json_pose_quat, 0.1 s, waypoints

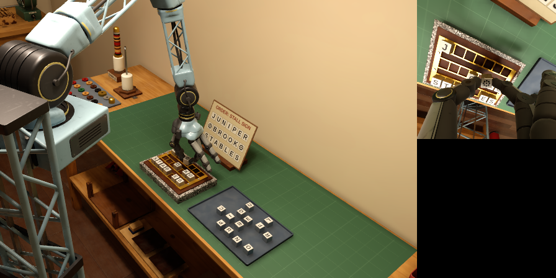R 607 -124 105, 0 -4 -100, -3 -100 4, 20, tips 0 -23 176, 30 117 164, 0 21 178, -30 111 168. Camera -579 -743 1094, 76 34 -56, 44 -90 5
{"arm": {"position": [0.607, -0.124, 0.105], "rotation": [0.022, 1.000, -0.017, -0.002], "gripper": 0.020, "thumb": [0.000, -0.023, 0.176], "index": [0.030, 0.117, 0.164], "middle": [0.000, 0.021, 0.178], "ring": [-0.030, 0.111, 0.168]}}

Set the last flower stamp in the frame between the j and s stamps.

{"arm": {"position": [0.628, -0.032, 0.100], "rotation": [0.021, 0.985, -0.172, -0.005], "gripper": 0.006, "thumb": [0.000, -0.019, 0.175], "middle": [0.000, 0.015, 0.176]}}
